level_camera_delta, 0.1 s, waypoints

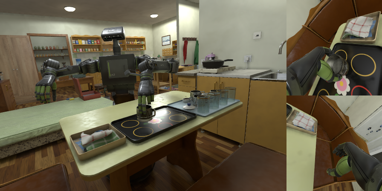R -508 175 779, 1 99 -14, 13 -14 -98, 60, tips 15 10 125, 21 84 125, 4 85 126, -12 84 122, -28 87 109. L -14 236 704, 0 100 1, 12 -1 99, 69, tips 15 -6 124, 24 -89 125, 6 -90 125, -10 -43 56, -22 -42 50. Base. Camera 328, -2 23 97, 100 7 0

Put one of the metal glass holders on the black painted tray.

R501499500500500500501t500500500i500500500m500500500r500500500l500500500 L495505476500499500486t501475498i499512500m500514499r500500500l501501501 B500500500
